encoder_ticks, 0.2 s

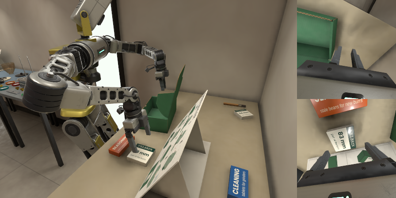R joints 92 77 -120 132 58 -68 85, 332 -310 80, 20 -8 -98, 38 93 0, 110. L joints 73 44 -82 112 70 -87 52, 428 156 129, 14 0 -99, 25 97 3, 30. Torso joints 426. Base. Camera 420 -877 548, -8 90 -43, 100 7 -4
3091,2926,687,3544,2705,1279,3014,110,2881,2548,1112,3321,2846,1053,2643,30,426,0,0,2048

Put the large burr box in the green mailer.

3085,2941,685,3536,2705,1287,3002,110,2881,2548,1112,3321,2845,1053,2644,30,426,0,0,2048
